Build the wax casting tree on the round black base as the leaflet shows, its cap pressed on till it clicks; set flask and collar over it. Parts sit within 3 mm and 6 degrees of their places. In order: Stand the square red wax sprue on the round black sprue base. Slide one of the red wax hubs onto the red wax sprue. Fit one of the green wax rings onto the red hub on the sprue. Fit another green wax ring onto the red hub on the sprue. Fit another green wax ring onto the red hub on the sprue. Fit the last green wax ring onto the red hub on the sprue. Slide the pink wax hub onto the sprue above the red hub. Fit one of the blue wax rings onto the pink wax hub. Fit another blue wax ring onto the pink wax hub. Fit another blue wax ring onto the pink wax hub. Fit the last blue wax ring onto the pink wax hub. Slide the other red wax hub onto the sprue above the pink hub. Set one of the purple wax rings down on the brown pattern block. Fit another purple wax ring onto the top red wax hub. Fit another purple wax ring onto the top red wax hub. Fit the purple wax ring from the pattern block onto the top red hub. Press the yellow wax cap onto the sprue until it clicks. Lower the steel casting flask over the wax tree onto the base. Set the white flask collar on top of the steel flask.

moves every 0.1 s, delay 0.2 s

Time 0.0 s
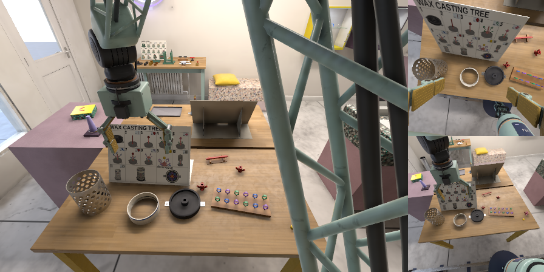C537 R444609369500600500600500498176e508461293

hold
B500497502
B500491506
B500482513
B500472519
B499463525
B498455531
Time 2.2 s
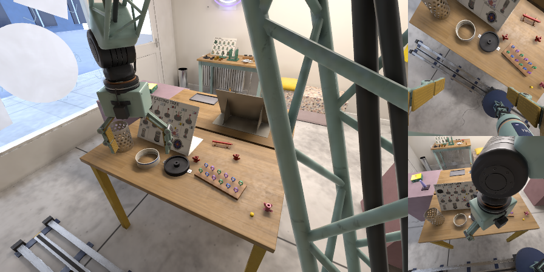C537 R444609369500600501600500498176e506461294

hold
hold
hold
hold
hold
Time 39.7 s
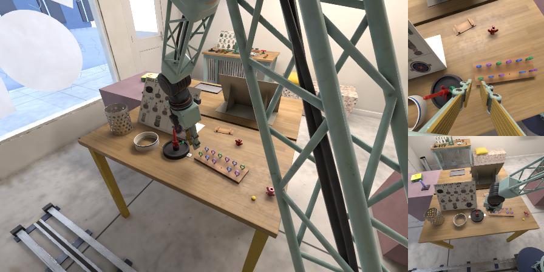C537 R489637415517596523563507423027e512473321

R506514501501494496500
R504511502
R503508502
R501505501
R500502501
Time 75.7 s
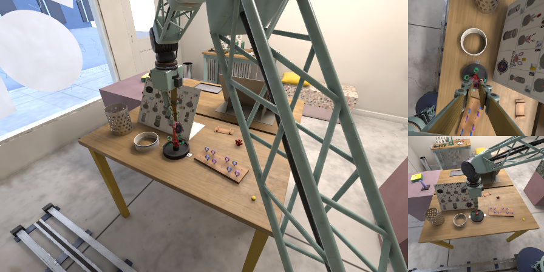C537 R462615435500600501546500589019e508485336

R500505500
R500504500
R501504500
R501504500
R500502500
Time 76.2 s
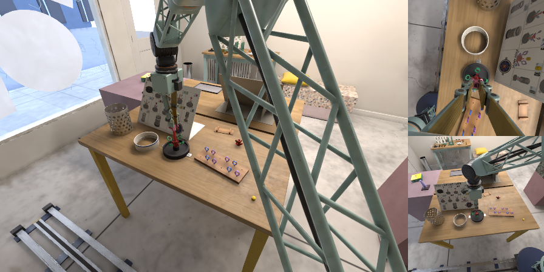C537 R462618434500600500546500589019e507486336

hold
hold
hold
R500508500
R500516500
R500526501
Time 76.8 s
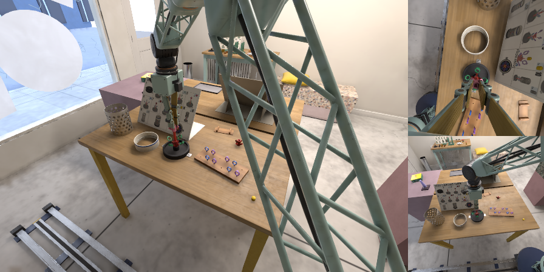C537 R462619434500600500546500589019e507486337

R500529500
R500526500
R500518500
R500512500
R500509500500500501512
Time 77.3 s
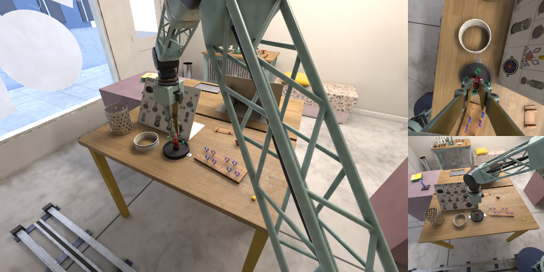C537 R462632434500600499546501589019e506491341

hold
hold
hold
R501499500
R504494498
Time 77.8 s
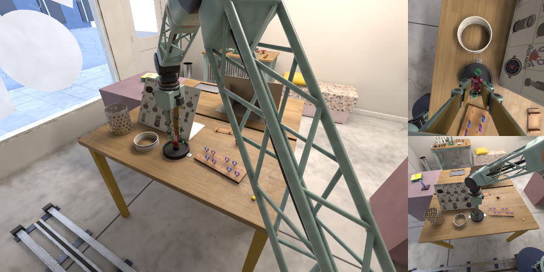C537 R462636434499600499546501589031e505492342

R510488495
R522487489500498501500
R532491485500494502500
R534496486499486506500
R531500489497479508496
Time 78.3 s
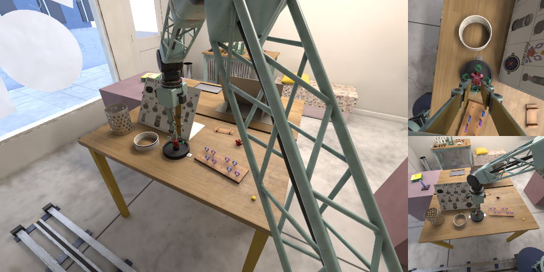C537 R467632432499600500545501589031e509488339

R529503493496476509500
R526503494497475510500
R526504495497475511500
R525505494496474511500
R525506495496473511500
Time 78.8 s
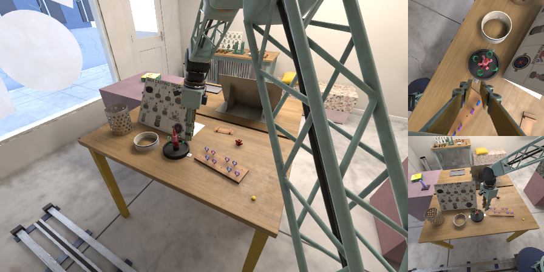C537 R484632426486599494509507599027e523482337

R526506494496472512500
R528507494497471512500
R528507495497470512500
R527509493496471512500
R527512493496473511500
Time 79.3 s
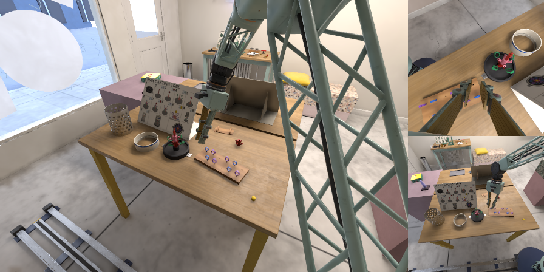C537 R498635423472594479457508590027e536487346

R520515491497479508500
R510517491498487505500
R502517491498493502500
R499512494
R497508496
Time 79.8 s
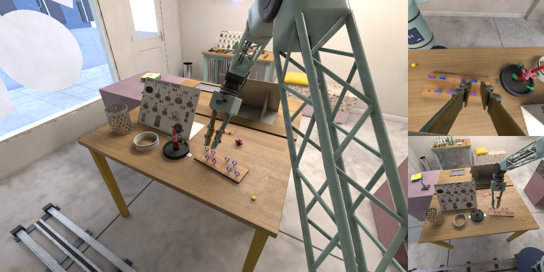C537 R509641419468587462423500563027e543497357

R498505498
R499503499
hold
hold
hold
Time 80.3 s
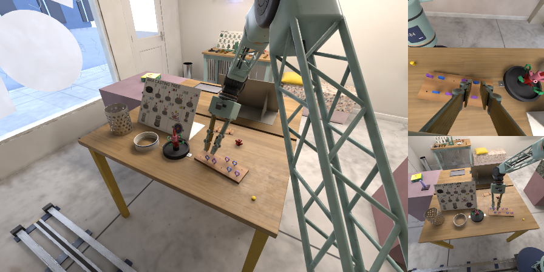C537 R508645417469586460421500562027e542499358

hold
R497507497
R495513494
R494515493
R496512494
R496509496
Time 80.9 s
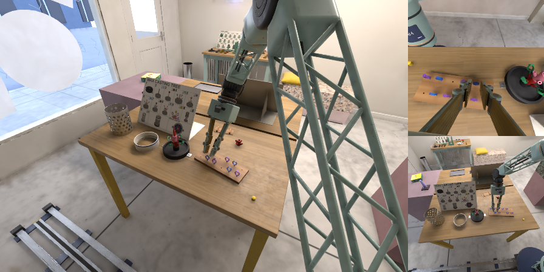C537 R507649415469586460421501562027e542499359

R497507497
hold
hold
hold
R500500500500500500473
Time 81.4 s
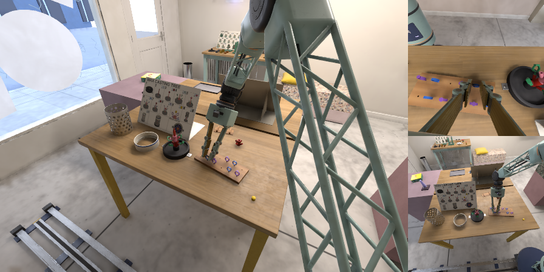C537 R506653414469586460421500562027e540501360

hold
hold
hold
hold
hold
hold
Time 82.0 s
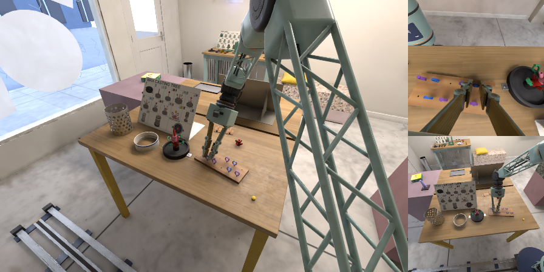C537 R506653414469586460421500562021e540501360

hold
R500493500
R500485500
R500478500501500500500
R498475500501501499500
R489472501502503496500
R477470504504506493500
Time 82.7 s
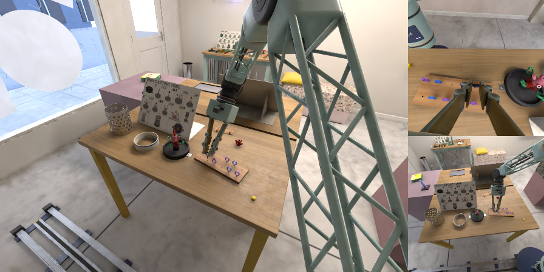C537 R505646414469587461421500562021e541497357

R461472507508510488500
R450474510511513484500
R445477510513515483500
R448479511514515483500
R449481511514514484500
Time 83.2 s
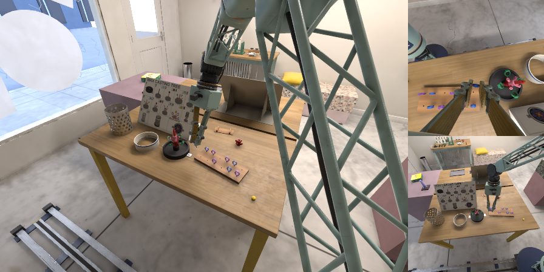C537 R488631417482596477434506575021e529486343

R448483512514514484500
R446489512513514485500
R445495514513513485500
R450503515511511487500
R459509514509509490500
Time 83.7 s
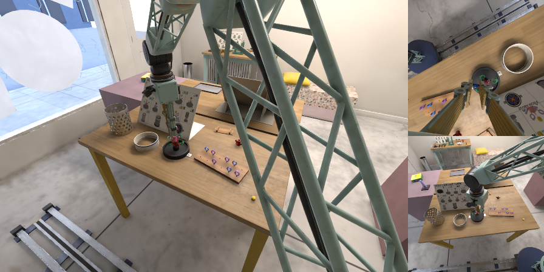C537 R460622423508600500458503591021e505483331

R477515512506505494500
R495518509504502497500
R506516507
R508512504
R507508502
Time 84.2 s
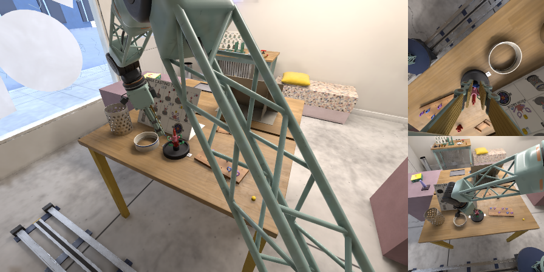C537 R446628429523597509469499595021e486494334

R505505501
hold
hold
hold
hold
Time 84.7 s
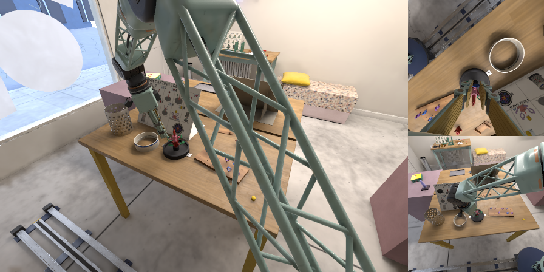C537 R449631430522597510469498595021e488494335

hold
R502502501
R503503501
R504504501
R503503501
R502503501
R502503500
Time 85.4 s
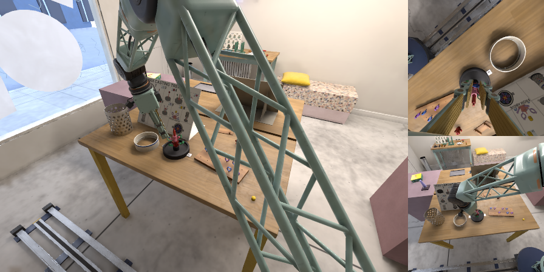C537 R450632430523597510469498595021e488494335

R502502500
R502502501
hold
hold
hold
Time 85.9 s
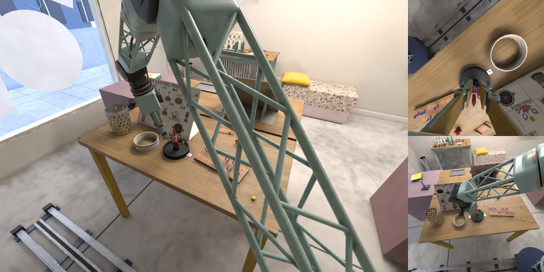C537 R451634431523597510469498595021e489495336

R502502500
R504503501
R504504502
R502503501500500500510
R501502500500500500506
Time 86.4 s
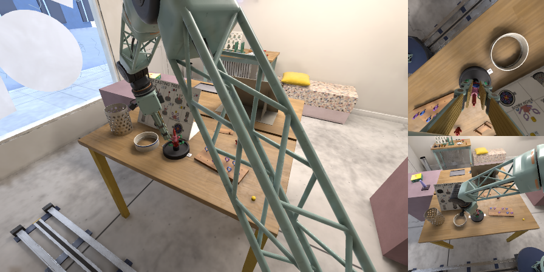C537 R452635431523597510469498595021e489495336

hold
hold
R499498500
R496492499
R493485497
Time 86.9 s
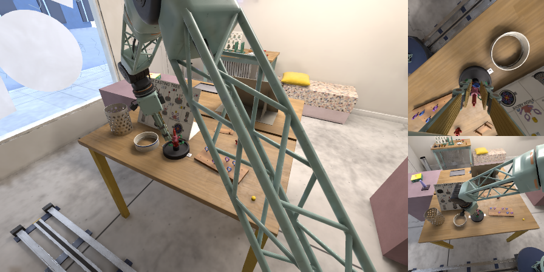C537 R453635431523597510469498595027e489495337

R494480492499499501500
R499481487498498502500
R513489481497497504500
R528499474495495506500
R542505467492492510500
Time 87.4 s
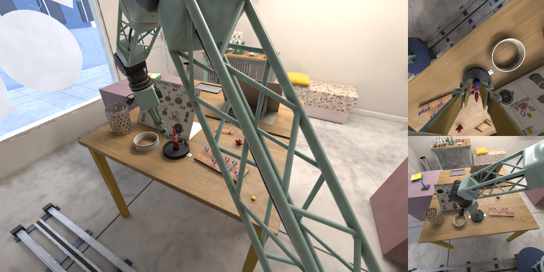C537 R451627427520598509467498594027e490491333

R550506462490490512500
R557506466489489514500
R560507473488488514500
R562507482488488514500
R560507489488488514500
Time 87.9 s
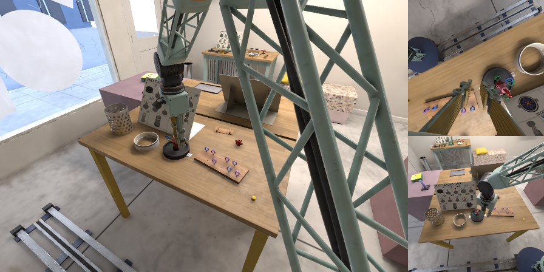C537 R476630410501600498451502587027e511476325

R561508493488488513500
R562509494488488512500
R563509494488489512500
R565509494489489511500
R560511494490490510500
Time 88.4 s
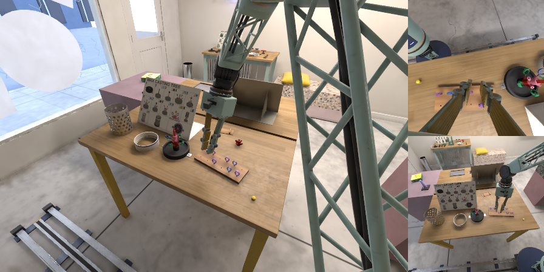C537 R508634404479595477432502573027e536476333

R550511494492492507500
R535514492494494504500
R518517491496496502500
R506517492
R500513494
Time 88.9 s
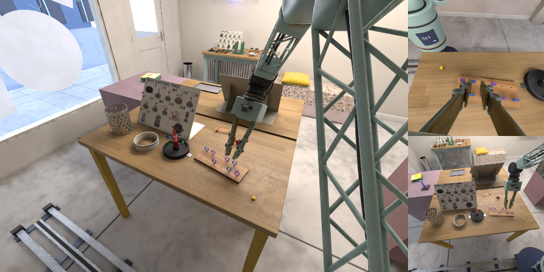C537 R533640400468587462422499562027e556485345

R498508496
R498506498
R500504499
R500501499
hold
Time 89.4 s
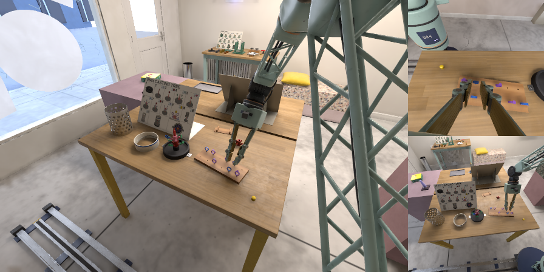C537 R533645398469586460421500562027e557488348

hold
hold
hold
R498507497
R495513494
R494515493
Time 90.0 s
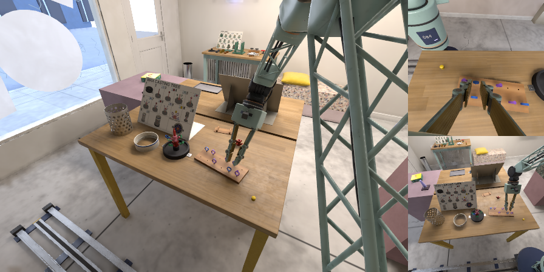C537 R533645398469587460421500562027e556488348

R495512494
R496510496
R497507497
R499503498
hold
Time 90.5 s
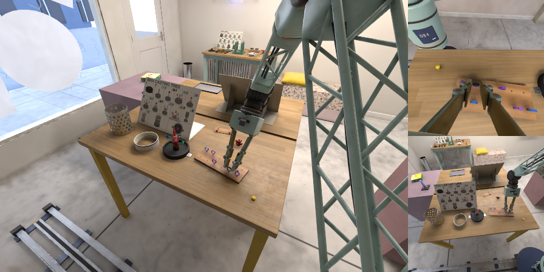C537 R531652395469587460421500561027e555490350

hold
R500500500500500500473
hold
hold
hold
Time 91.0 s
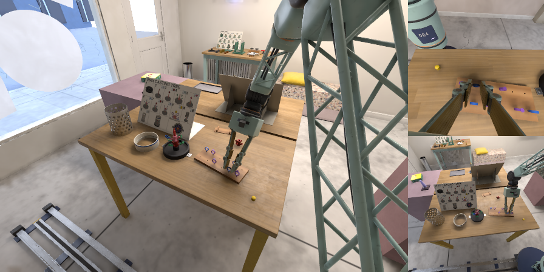C537 R530653394469587460421500562027e555490351

hold
hold
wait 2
R500493500
R500485500
R500477500
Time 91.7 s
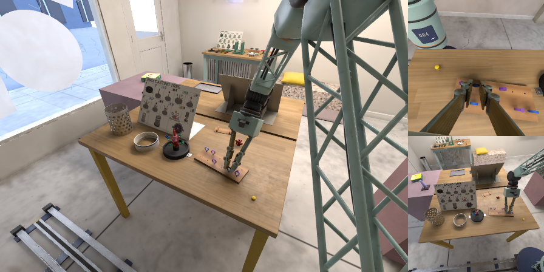C537 R530653394469587460421500562021e555490351

R497474501501498500500
R488473503504495500500
R477475507508491499500
R462479512512485497500
R450484516516481497500
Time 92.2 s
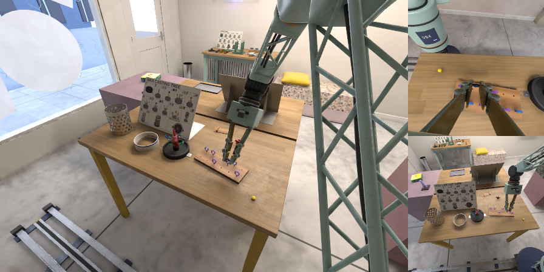C537 R527640395471589463418497558021e553483343

R445486517520478496500
R446486516523477497500
R446487515524476498500
R447488516524476498500
R447488517523476498500
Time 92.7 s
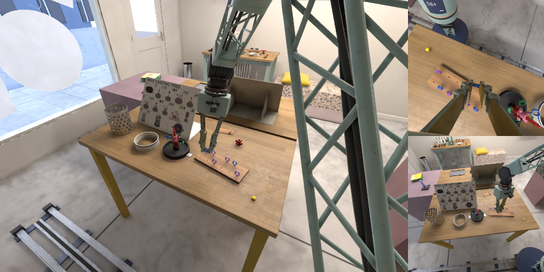C537 R501631403488598486402491520021e533474329

R447488518522477498500
R452491519519481499500
R460496519515485500500
R473505519509491501500
R485512517505495501500
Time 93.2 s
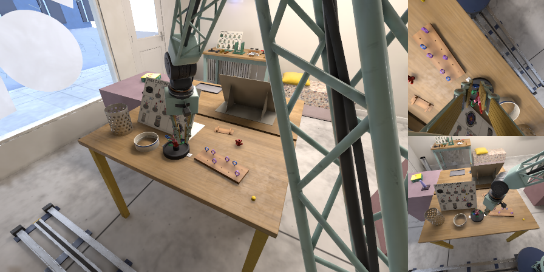C537 R473626413493598518403498477021e518468315

R494513514
R497509509
R499506506
R500505504
hold
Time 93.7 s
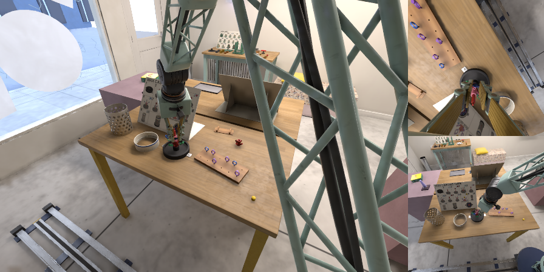C537 R467630420491597524405499470021e513472319

hold
R500500500
hold
hold
R499502501500502500500
R499503503500503500500
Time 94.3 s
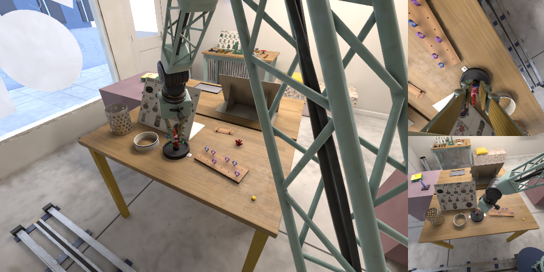C537 R467631421491597524405499470021e513473320

R499504504
R499503503
R499503502
R499502502
R499502502
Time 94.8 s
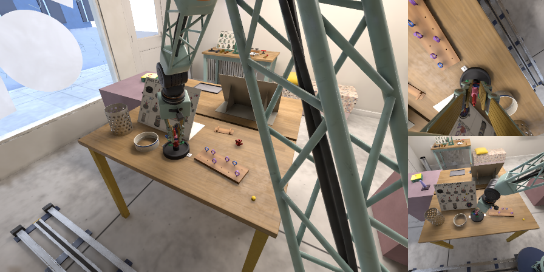C537 R466633422492597524404499473021e512474321

R499503502
hold
hold
hold
hold
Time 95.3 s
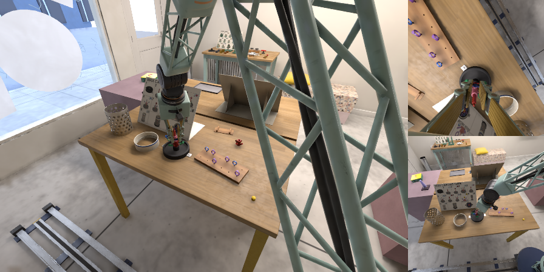C537 R466634423492597524404499473021e512475322

hold
hold
hold
R500502502
R499503504
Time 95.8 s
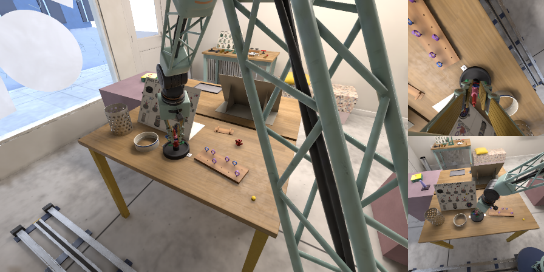C537 R466634423492597524404499473021e512475322

R499504504
R499502502500500500510
R500501501501500500506
hold
hold
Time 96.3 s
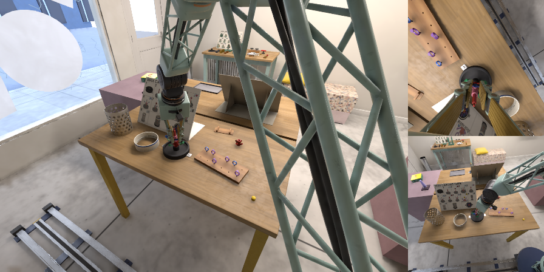C537 R465635424492597524404499473022e511476324

R500498499
R501491495
R504483491499501500500
R513480488497503501500
R523484487494506501500
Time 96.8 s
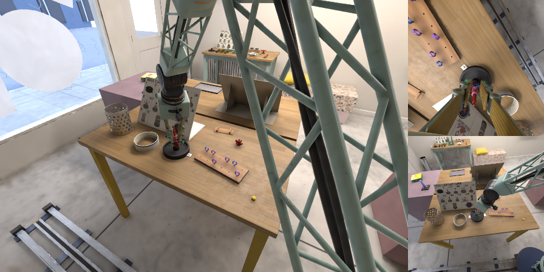C537 R466633423492597525404499473027e512475322

R540493489489512502500
R554503492484517503500
R565510495480521504500
R568511494477523504500
R568511494476524504500
